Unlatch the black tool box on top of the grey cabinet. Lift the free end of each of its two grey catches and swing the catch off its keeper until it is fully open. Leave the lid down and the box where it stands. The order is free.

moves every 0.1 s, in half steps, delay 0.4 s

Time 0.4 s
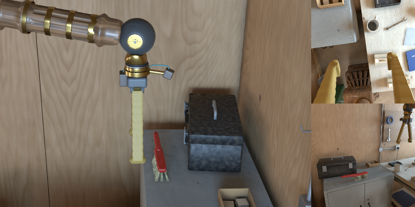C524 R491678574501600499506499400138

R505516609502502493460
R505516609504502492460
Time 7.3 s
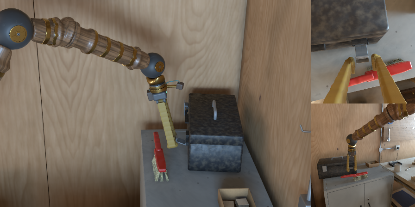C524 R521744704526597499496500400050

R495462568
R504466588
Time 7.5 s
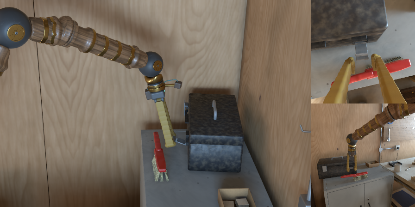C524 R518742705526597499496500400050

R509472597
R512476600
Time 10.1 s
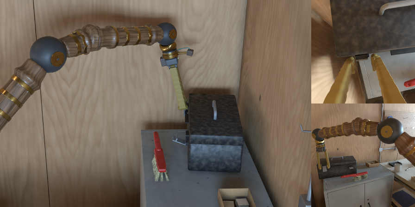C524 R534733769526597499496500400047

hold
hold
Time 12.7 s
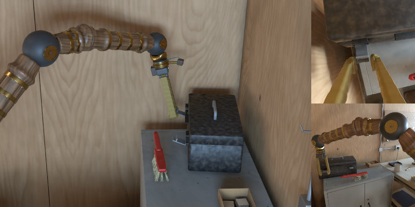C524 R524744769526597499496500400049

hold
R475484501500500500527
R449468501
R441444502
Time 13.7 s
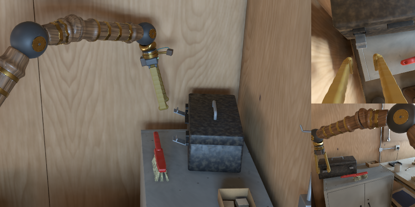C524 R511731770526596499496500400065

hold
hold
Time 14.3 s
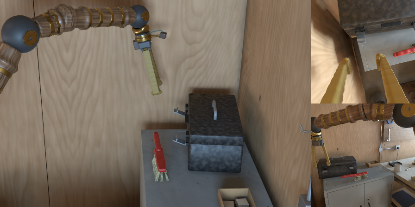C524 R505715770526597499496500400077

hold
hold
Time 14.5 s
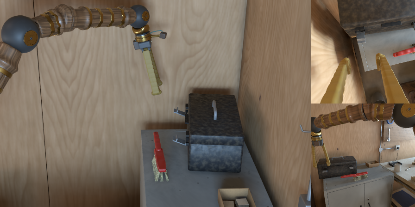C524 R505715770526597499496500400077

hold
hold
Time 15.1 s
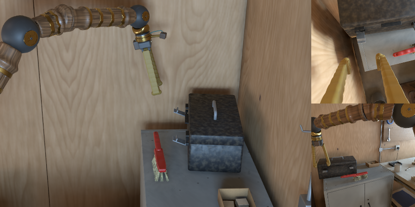C524 R505715770526597499496500400077

done
